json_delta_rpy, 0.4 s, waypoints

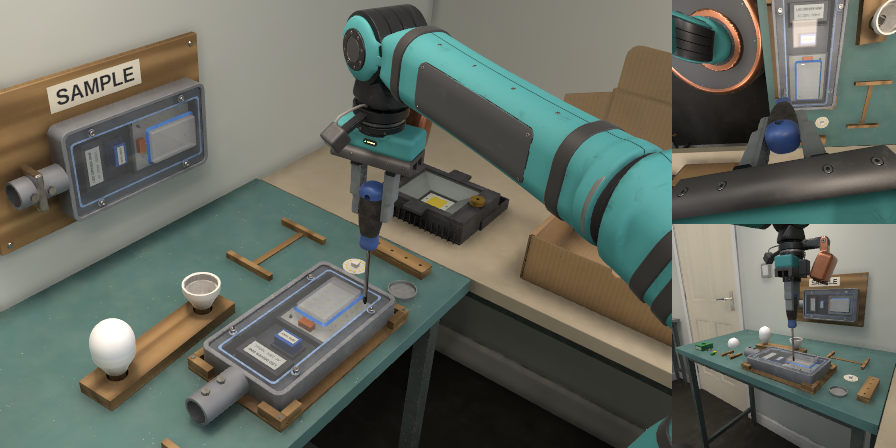R 417 -2 235, 0 -1 -100, 85 53 -1, 31. Camera -263 468 751, 71 -43 -55, -49 -87 5

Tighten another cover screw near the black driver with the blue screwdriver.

{"arm": {"position": {"x": -13.8, "y": 34.1, "z": 0.4}, "rotation": {"roll": 0.4, "pitch": -0.1, "yaw": 55.9}, "grip": 0.20}}
